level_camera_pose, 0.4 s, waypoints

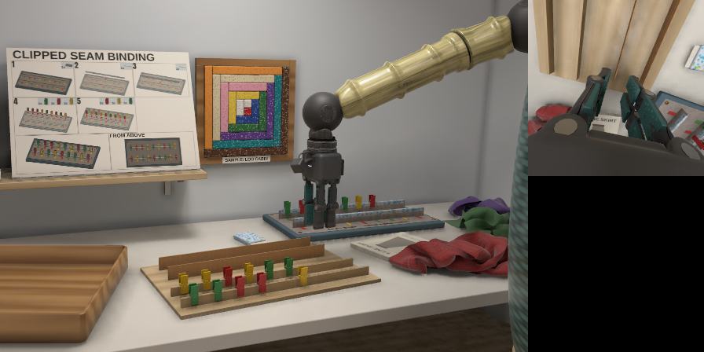R 127 323 1221, 1 100 1, -43 0 90, 28. Base. Camera 1200, 0 19 98, 100 -2 0
R532581555501600501457500590028 B500500500

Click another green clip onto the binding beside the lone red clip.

R517585526500600500455500589028
